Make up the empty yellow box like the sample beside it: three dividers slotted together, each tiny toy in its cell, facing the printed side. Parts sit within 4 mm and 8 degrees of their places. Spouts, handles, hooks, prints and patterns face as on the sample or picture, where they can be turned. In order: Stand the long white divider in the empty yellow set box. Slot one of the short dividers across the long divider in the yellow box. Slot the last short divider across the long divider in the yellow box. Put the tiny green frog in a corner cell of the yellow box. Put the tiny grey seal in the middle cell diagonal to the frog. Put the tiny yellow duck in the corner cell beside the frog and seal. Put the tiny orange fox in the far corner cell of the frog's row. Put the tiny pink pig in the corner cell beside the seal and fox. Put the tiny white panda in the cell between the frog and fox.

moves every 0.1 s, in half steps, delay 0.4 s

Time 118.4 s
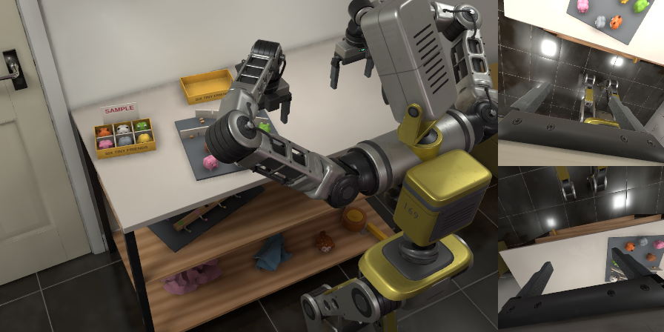C544 R576732581500600499412500452110e647689590 L513728523500600500588500548110e495674453

hold
R500506500 L500506500
R500518500e500518500 L500520500e500518500
R500536500e500536500 L500536500e500536500
R500548500e500546500 L500546500e500546500
R500550500e501546502 L500548500e498546501
R500546500e501544502 L500546500e498544501
R500538500e500540500 L500538500e500540500
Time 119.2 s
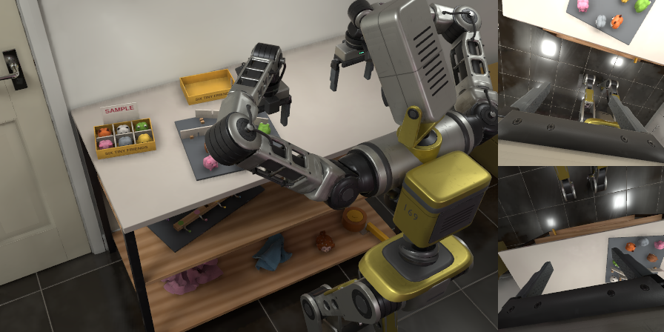C544 R576736581500600499412500452110e647693590 L513732523500600500588500548110e494678453

R500524500e499532498 L500524500e504534499
L500508500
hold
hold
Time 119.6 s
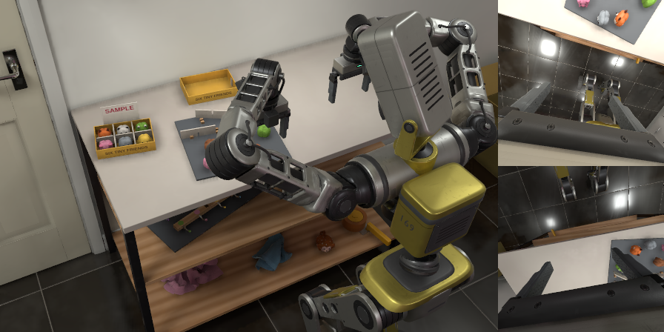C544 R576746581500600500412500452110e647703590 L513742523500600500588500548110e494688453

hold
hold
B503500500
B514500500
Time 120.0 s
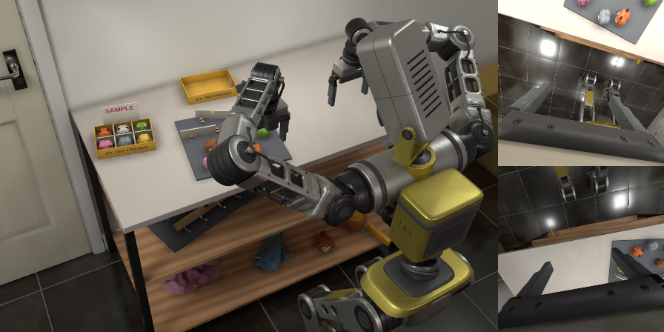C544 R576747581500600500412500452110e647705590 L513743523499600500588500548110e495690453

B530500501
B542500501
B545500501
B538500500
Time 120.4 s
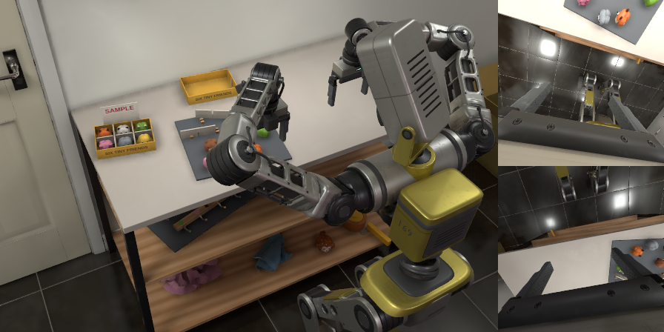C544 R576747582500600500413500452110e646705592 L512743524499600500588500548110e493690455

B524500500
B508500502
B499500507
B498500514
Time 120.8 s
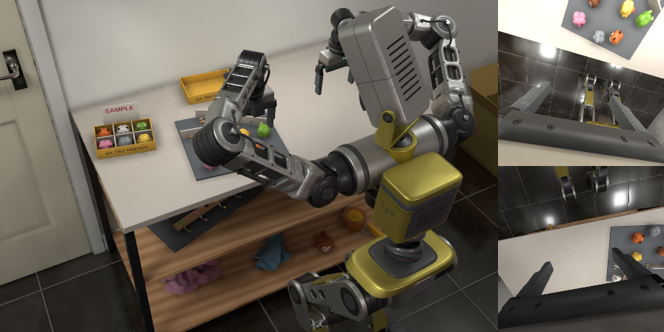C544 R566747599500600499413500451110e637705607 L503744541500600500588500548110e485690470

B501500523
B503500531
R498500501 B503500538
L499500498 B503500545
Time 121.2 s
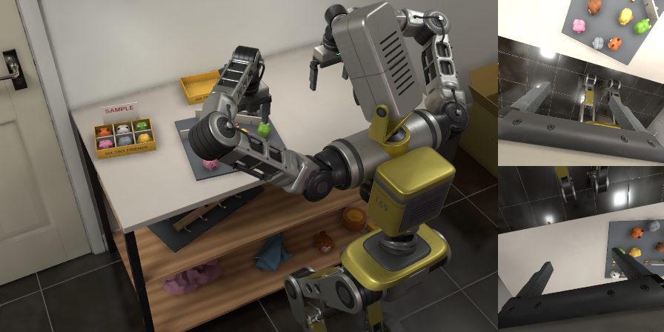C544 R564747599500600500414500450110e634705610 L501743540499600500587500550110e484690470

B504500552
B505500559
B505500564
R499500498 L499500498 B505501569
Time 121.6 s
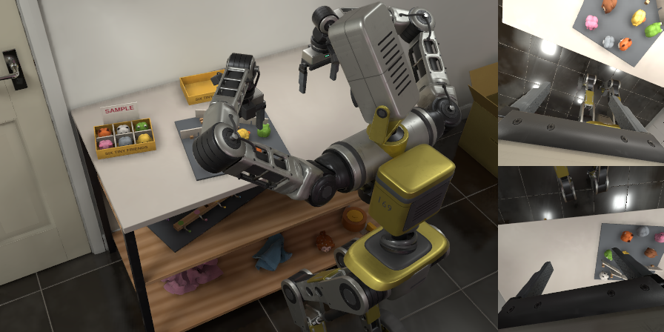C544 R552747596500600499420500440110e621705615 L497743530500600500581500559110e488690459

R499500498 B506501573
B506500576
B506500579
B506501581
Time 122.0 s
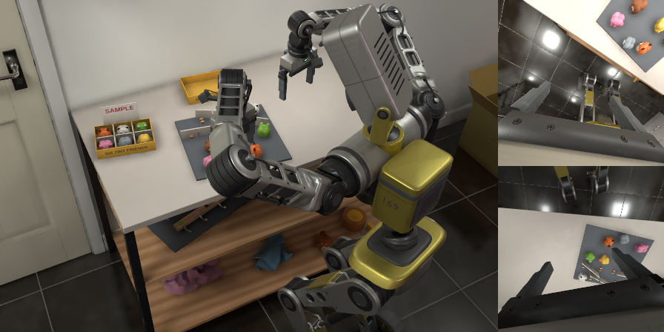C544 R534747588500600499433500426110e598705619 L492743513500600500568500574110e498690441

R499500498 B506501583
B506500583
B506500583
B506501581
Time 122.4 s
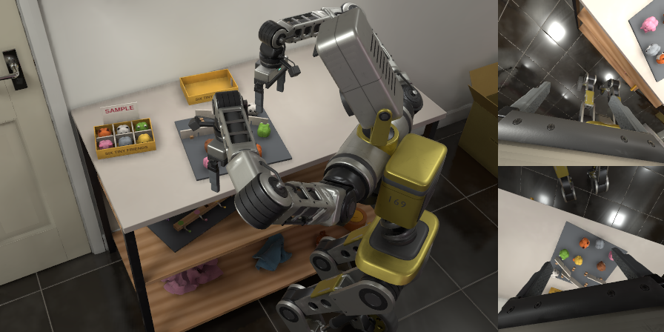C544 R514747573500600500452500412110e568705619 L491743490500600500548500588110e514690421

B506501579
B505500576
B505500573
B505500568
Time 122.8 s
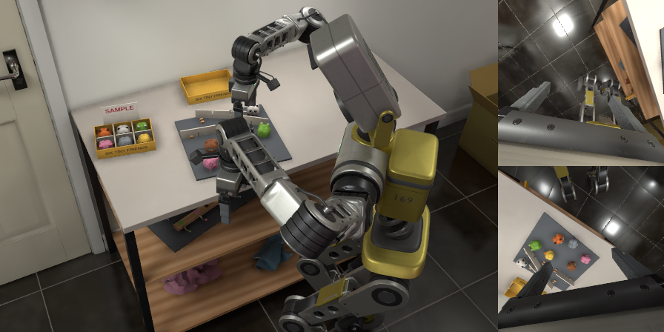C544 R498747553501600500476500403110e539705610 L496743467500600500525500597110e535690406

B505500563
B504500557
R501500502 B504501551
B503501545
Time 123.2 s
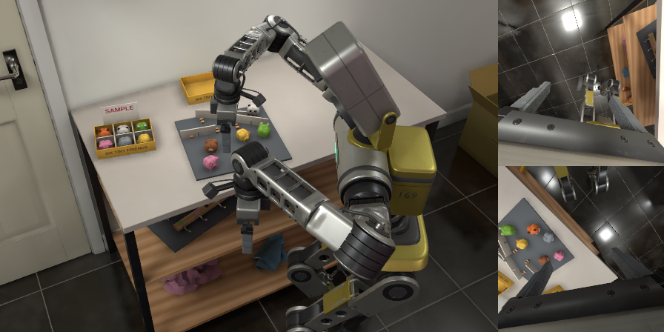C544 R488747532501600500498500400110e515705597 L506743448500600500503500600110e557690397

B503500538
L499500503 B502500530
L499500503 B502500522
R501500502 B501500514
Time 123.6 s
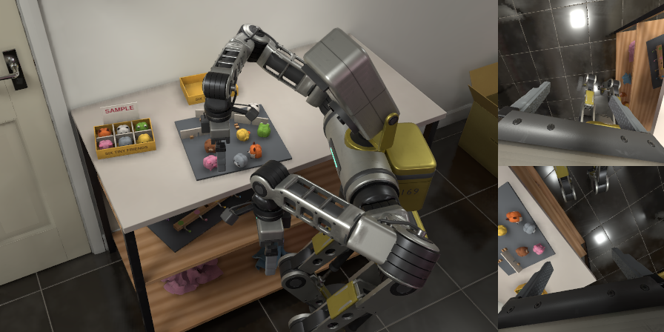C544 R484747516501600500514500401110e501705585 L515743436500600500487500599110e573690394

L500500500
hold
hold
hold
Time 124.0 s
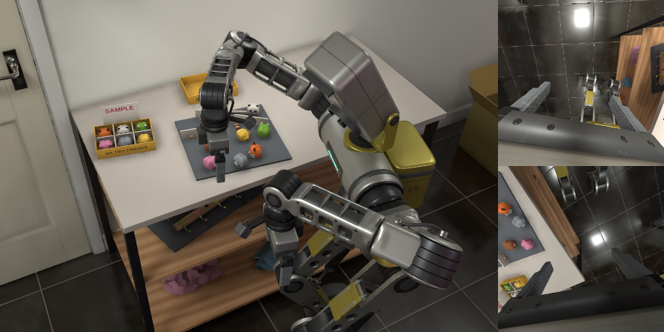C544 R483747509501600500521500402110e494705579 L519743431500600500480500598110e581690393

hold
R500506519500516500460
R500514540500532500460
R501522563500550500460
R500528575500562500460
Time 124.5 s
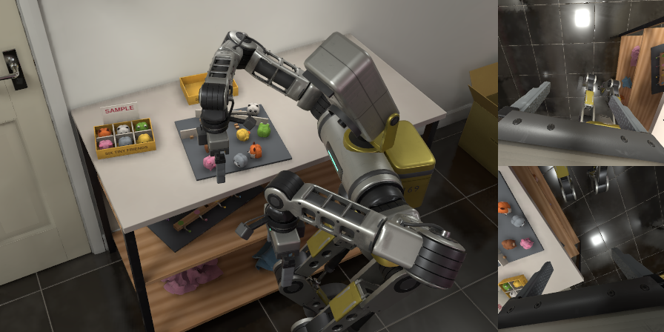C544 R483747509500600500521500402110e495705579 L519743431500600500480500598110e581690393

R501530584500568500460
R501530585500568500485e538516576
R501530585500568500500e541518573
R501530584500570500500e543526571
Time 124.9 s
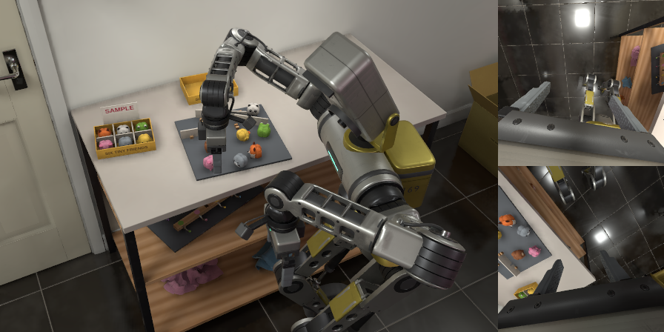C544 R483751519500600500492500400055e498707591 L519743431500600500480500598110e581690393

R501530584502570499500e543532566
R501532584502568499500e549532562
R501530584500568500500
R501530585500570500500
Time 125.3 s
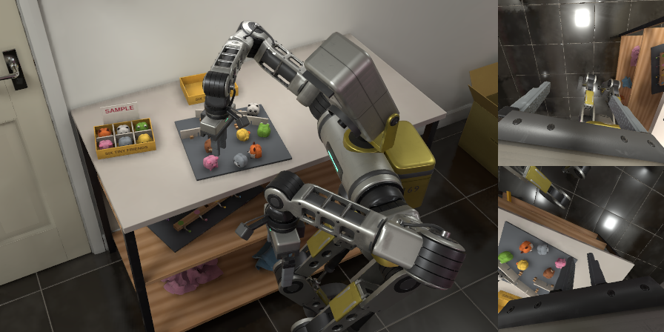C544 R483757537500600499444500417024e507712607 L519743431500600500480500598110e581690393

R501530585500570500500
R501530584502568499500
R501530584502568499500
R501530585500568500500
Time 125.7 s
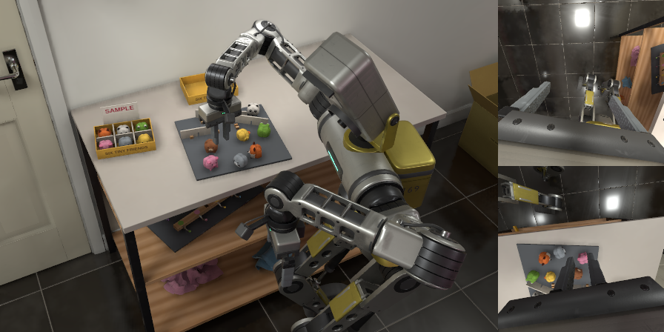C544 R484764556500600499410500456024e519720620 L519743431500600500480500598110e581690393

R501530585500568500500
R501530584502570499500
R501530584502570499500
R501530584501568502500
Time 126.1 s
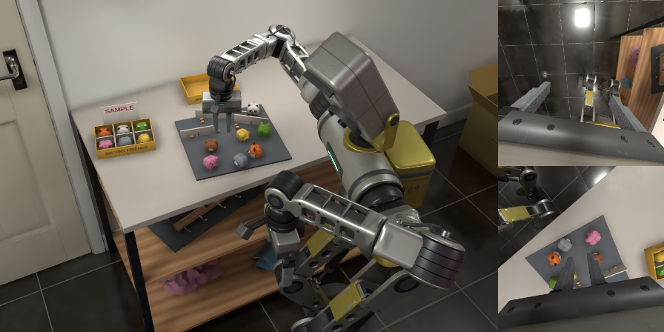C544 R484771574500600500400500507024e532730629 L519743431500600500480500598110e581690393

R501530585501568502500
R501530584500568500500e544530505
R501532584502568499500e539528505
R501530584502568499500e532522503
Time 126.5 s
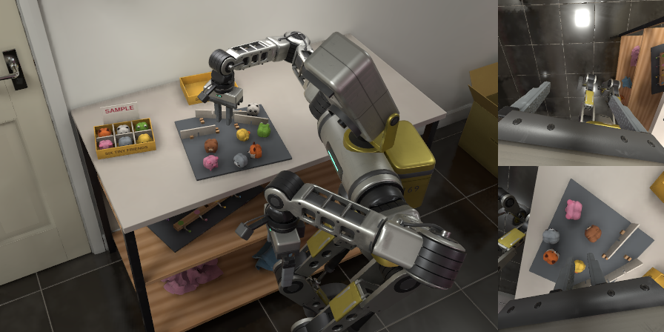C544 R485778592501600500417501557024e544738633 L519743431500600500480500598110e581690393

R501530584500568500500e530518501
R500528580501564502500
R501524565503552501500
R502518546502538499500
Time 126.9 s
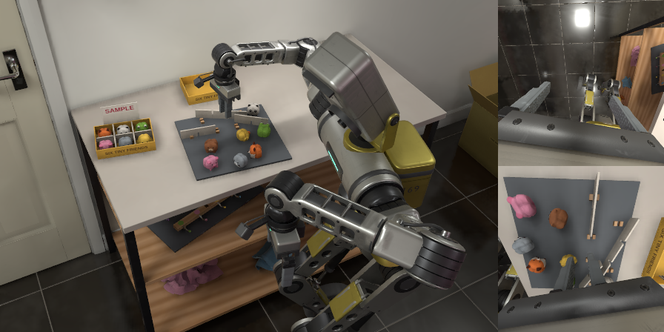C544 R485784611500600500457500590024e553743634 L519743431500600500480500598110e581690393

R499508525500520500500
hold
hold
hold
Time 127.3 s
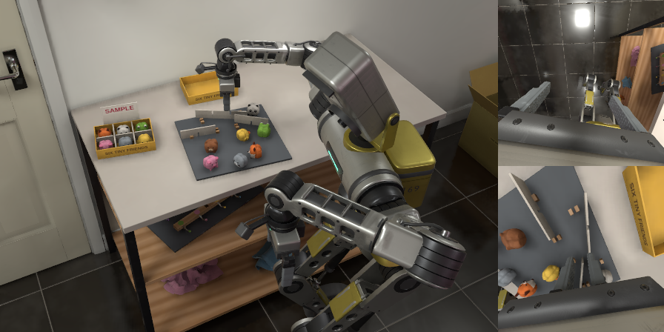C544 R485790626500600500499500600024e556745634 L519743431500600500480500598110e581690393

hold
R496522499
R491542499
R494552500
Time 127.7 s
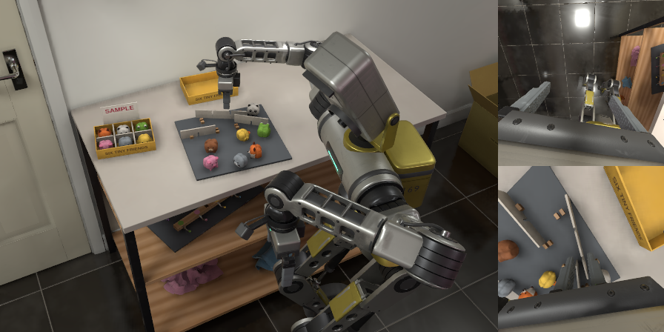C544 R485791628500600500505500600024e557745634 L519743431500600500480500598110e581690393

R498548501
R500530500
R500512500
hold
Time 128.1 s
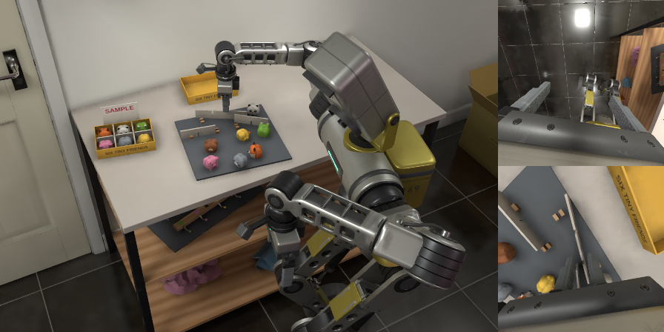C544 R484796628500600500504500600024e556744634 L519743431500600500480500598110e581690393

hold
R500500500500500500476
hold
hold
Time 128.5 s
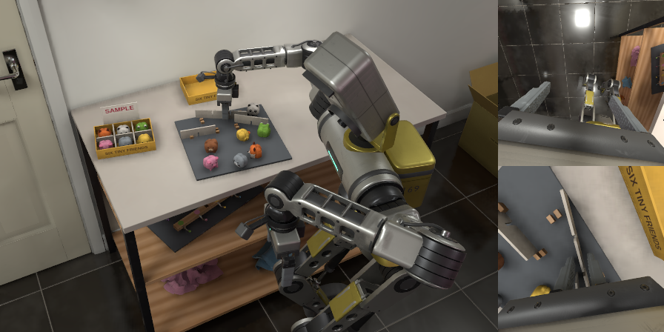C544 R484802628500600500504500600024e556744634 L519743431500600500480500598110e581690393

hold
R500494500
R500470500e502508499
R499442503e496504499
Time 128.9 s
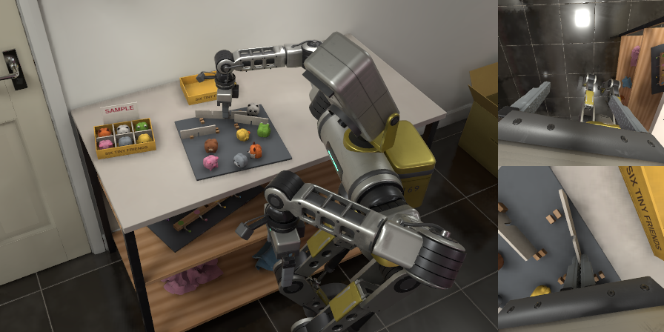C544 R484802628500600500504500600003e556744634 L519743431500600500480500598110e581690393

R492428521500496500500e494498500
R486432542501490502500e481492500
R478458570499482503500e477492499
R472486592499476503500
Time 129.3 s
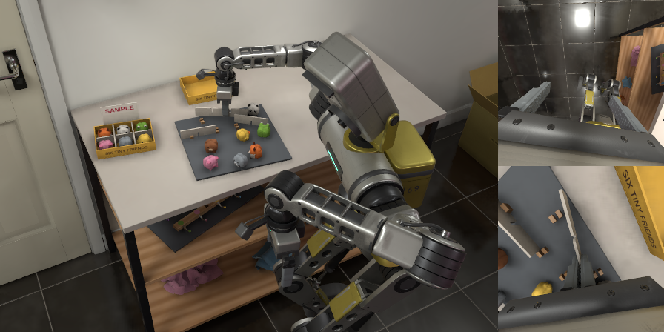C544 R484796629500600500504500600003e556745634 L519743431500600500480500598110e581690393

R469502602499474504500
R467506602502474506500
R466512600502476506500
R469518595501476504500
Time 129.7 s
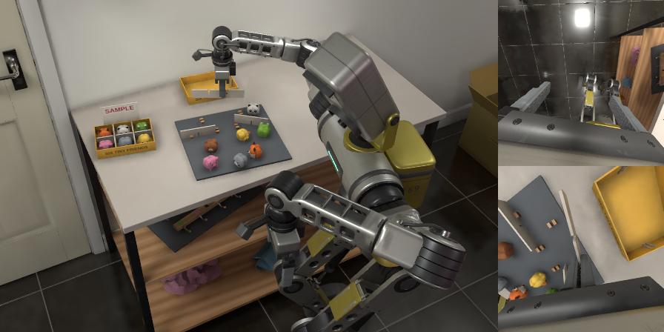C544 R480786643498600498492502600003e551743634 L519743431500600500480500598110e581690393

R475520581501480504500
R479520561501486504500
R488514535503492503500
R494506514
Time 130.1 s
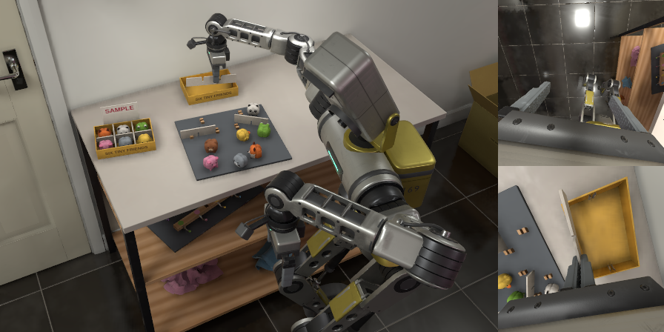C544 R473788664495600497474502596003e539736632 L519743431500600500480500598110e581690393

hold
hold
R500512500
R503522501
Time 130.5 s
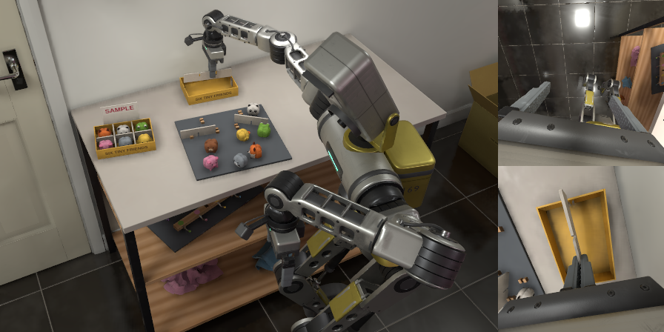C544 R470791673493600498467500594003e530734629 L519743431500600500480500598110e581690393

R505524503
R505520503
R504520501501502496500
R500522500502502493500
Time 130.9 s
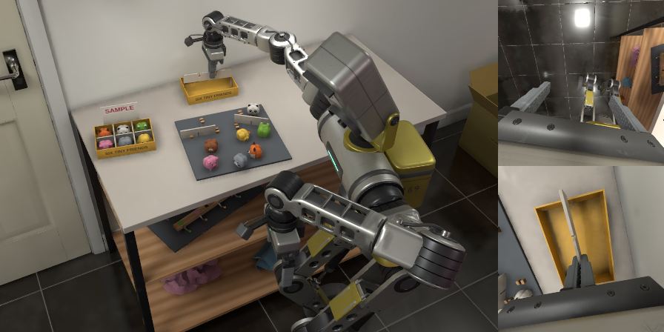C544 R470793673493600498467500594003e530734629 L519743431500600500480500598110e581690393

R497526499504500492500
R498528501504500492500
R500526500500500494500
R500520500
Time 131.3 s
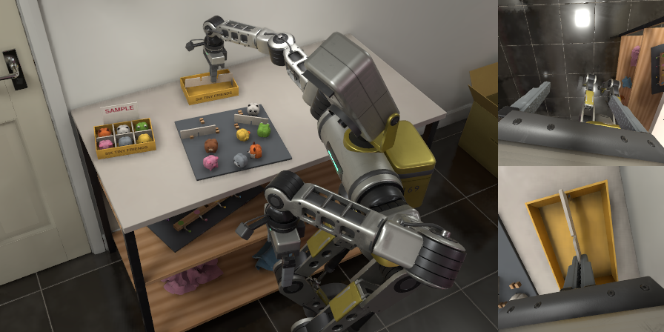C544 R471798673496600499468500595003e528735628 L519743431500600500480500598110e581690393

R500510500
hold
hold
R500502500500500500512
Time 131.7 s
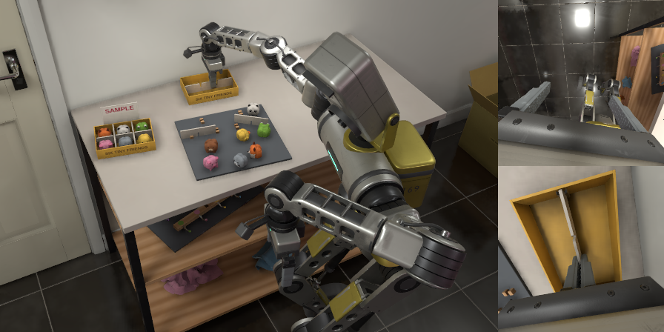C544 R471803673500600499468501595003e524737626 L519743431500600500480500598110e581690393

R500494500
R500458500
R498424494
R499428469
R496454440
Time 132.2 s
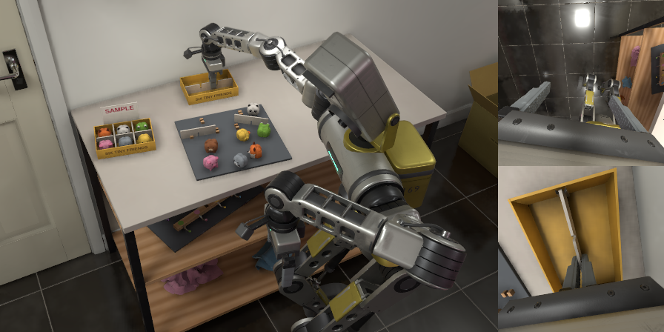C544 R471803673500600500468500595015e524737626 L519743431500600500480500598110e581690393

R496478420502502499500
R494496406500504500509
R495504401
R494504399
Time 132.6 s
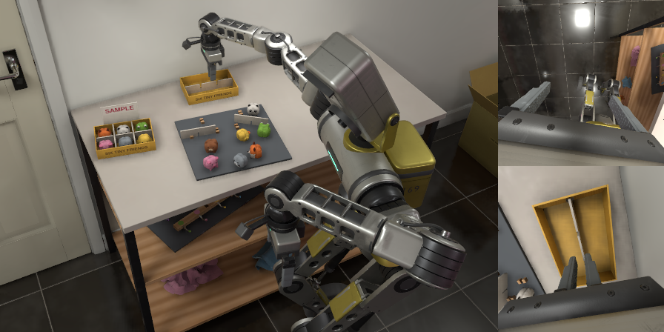C544 R470790668500600500468500595015e532734630 L519743431500600500480500598110e581690393

R494506399500502500500
R494506399
R495506401497502499500
R493504402497502499500
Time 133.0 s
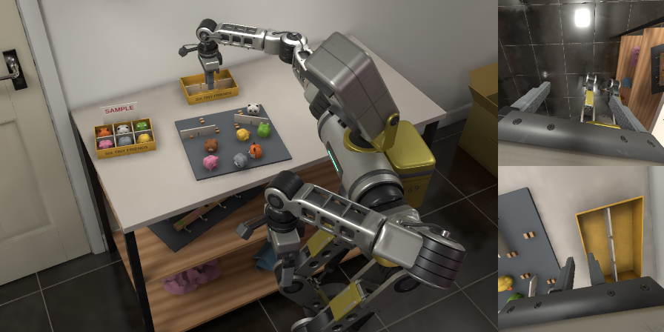C544 R469789648500600500469500595024e540736632 L519743431500600500480500598110e581690393

R493504402
R493504404498502501500
R497504421
R497504442500502500500e481486493 Le502500499
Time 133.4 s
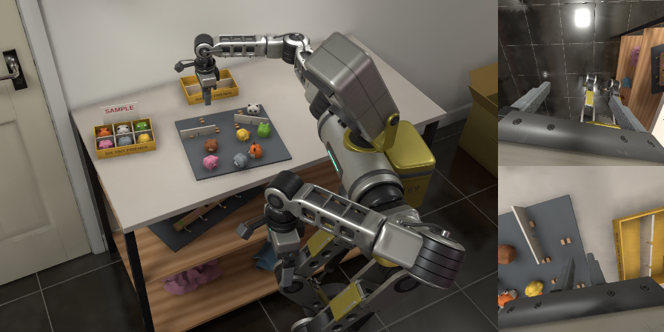C544 R467790627500600500471500596024e539736632 L519743431500600499480500598110e581690393

R499502469
hold
hold
hold
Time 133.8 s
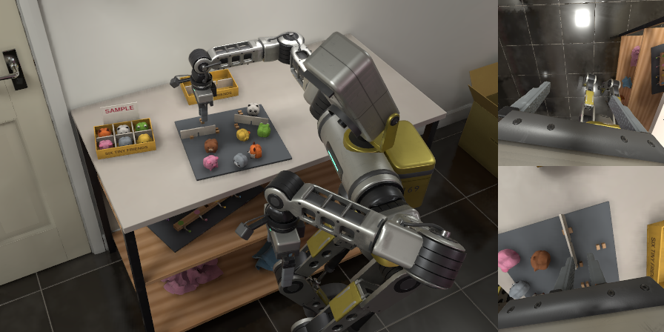C544 R466791608500600500472500596024e534734630 L519743431500600500480500598110e581690393

hold
hold
R498520501
R499540503497502499500
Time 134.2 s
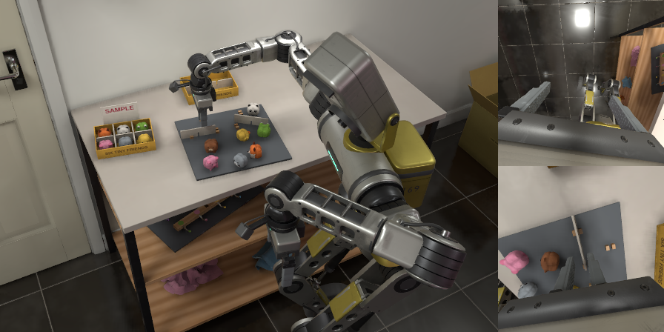C544 R466791606500600500473500596024e534733630 L519743431500600500480500598110e581690393

R499550503
R498546501500500500500
R499530498
R500512500500500500476
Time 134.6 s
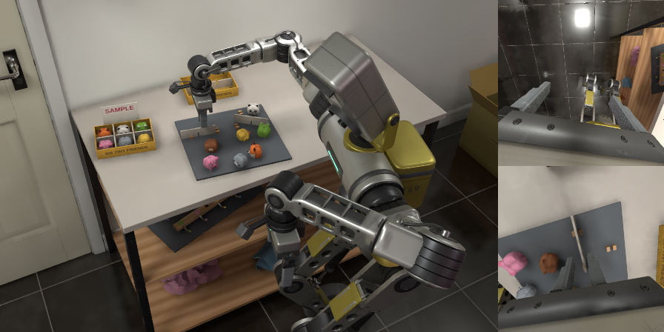C544 R466795606500600500473500596024e534734630 L519743431500600500480500598110e581690393

R500502500
hold
hold
R500496500
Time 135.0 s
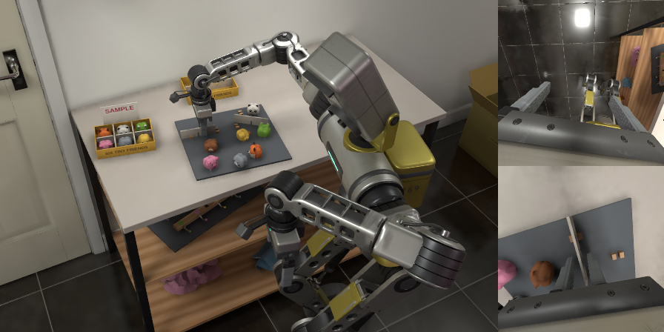C544 R466802606501600500473500596020e533734630 L519743431500600500480500598110e581690393

R500470500
R499444504500502500500
R499428517500512500500
R497430539500528500500
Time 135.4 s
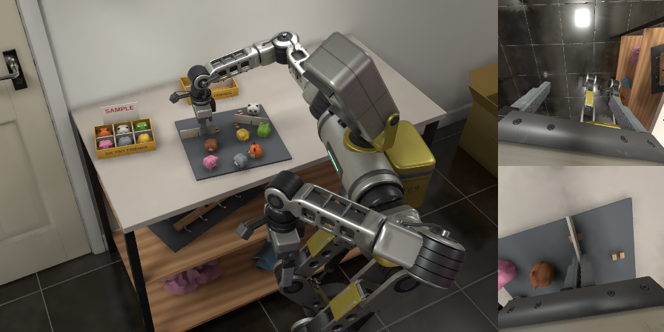C544 R466802606501600500473501596003e532734630 L519743431500600500480500598110e581690393

R494456563500546500500
R494486581502560499500
R492500590502566499500
R492502590500566500500
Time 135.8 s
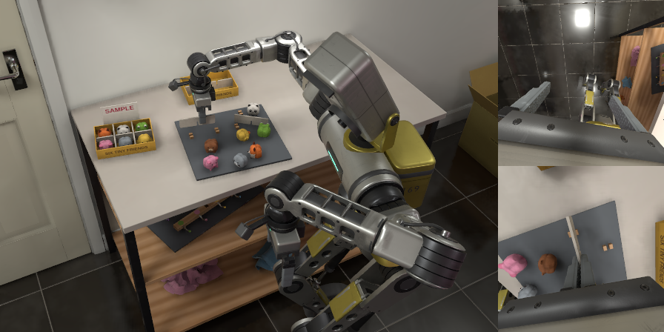C544 R465788610500600499483501599003e535734631 L519743431500600500480500598110e581690393

R492502588500566500500
R492502588502566499500
R492502590503566501500
R492506590503566501500
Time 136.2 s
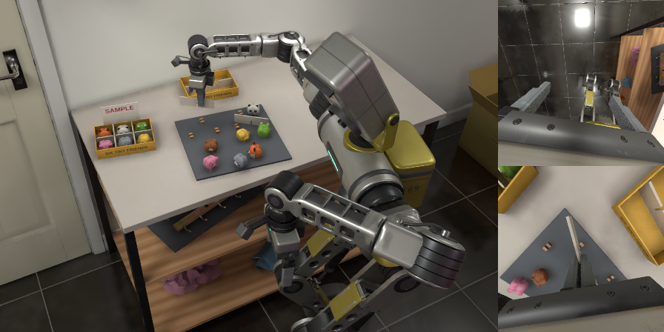C544 R464786629500600499530501595003e536734631 L519743431500600500480500598110e581690393

R492514588502564499500
R491520585502562499500
R493522571500552500500
R494520554501540502500
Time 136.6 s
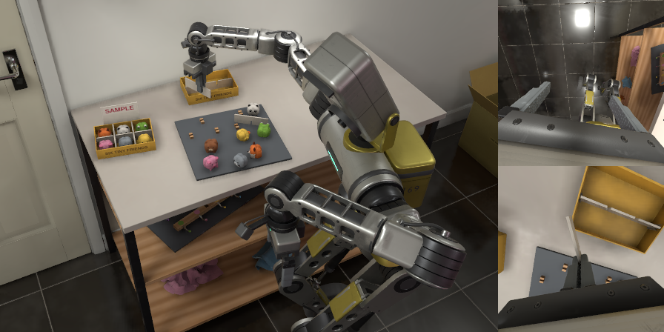C544 R463787648500600499573500569003e532733630 L519743431500600500480500598110e581690393

R496512528503522501500
R499504509
hold
hold
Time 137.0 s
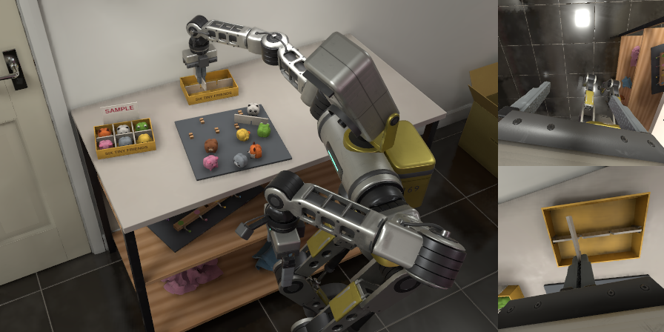C544 R461791664500600499594500535003e521733624 L519743431500600500480500598110e581690393

R500510500
R501520502
R499526503
R498528501
R499532498
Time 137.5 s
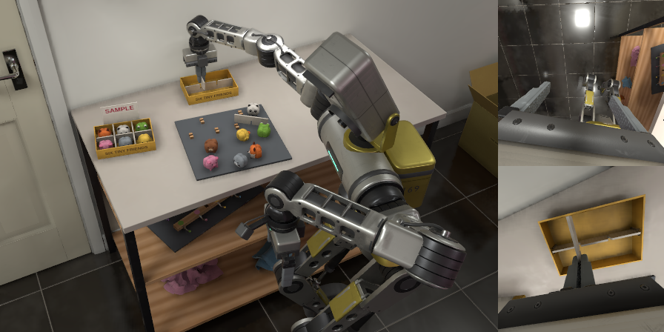C544 R461792665500600500595500533003e520733624 L519743431500600500480500598110e581690393

R500534500
R500534500
R500532500
R500524500
